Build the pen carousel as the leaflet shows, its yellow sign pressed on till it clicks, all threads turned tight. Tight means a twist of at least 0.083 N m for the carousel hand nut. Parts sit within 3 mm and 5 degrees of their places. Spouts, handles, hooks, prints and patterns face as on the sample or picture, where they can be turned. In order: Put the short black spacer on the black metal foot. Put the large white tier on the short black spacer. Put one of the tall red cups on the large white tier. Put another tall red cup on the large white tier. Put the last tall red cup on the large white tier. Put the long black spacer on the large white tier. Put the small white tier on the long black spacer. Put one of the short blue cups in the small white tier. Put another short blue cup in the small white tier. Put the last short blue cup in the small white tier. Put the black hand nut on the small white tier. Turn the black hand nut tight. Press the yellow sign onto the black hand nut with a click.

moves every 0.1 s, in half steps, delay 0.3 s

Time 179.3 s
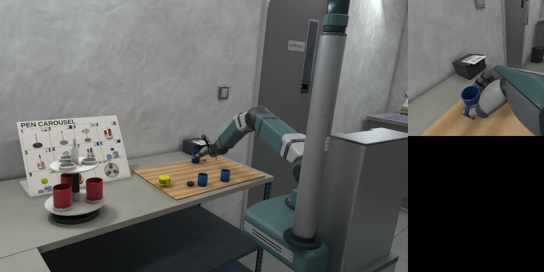C514 R502628670427558536544500590046t515513625i521575626m504573625e556553555

Rt500505499i500498499m500499499
R500498500t501510499i500496499m500498499
R500486500t501513498i500494498m500496499
R499470499
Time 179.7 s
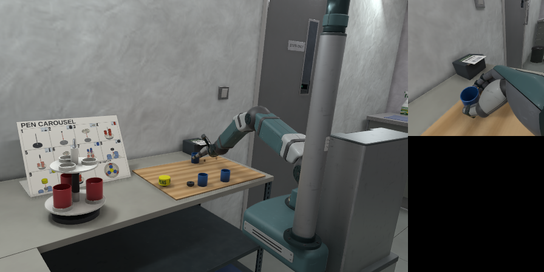C514 R502628670426557536544500590040t515514625i521570626m504569626e556553555

R493456487500498500500i500492498m500495499
R483446472500496500500
R472444452500494500500
R459444436500492500500
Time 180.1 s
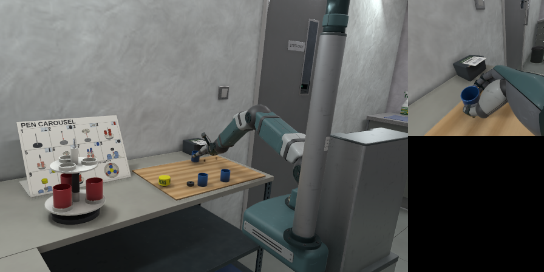C514 R502626670426557536544500590038t515516624i521570625m504569625e556551555

R449448424500488500500
R445452417500488500500
R445458414500486500500
R442462411499486499500
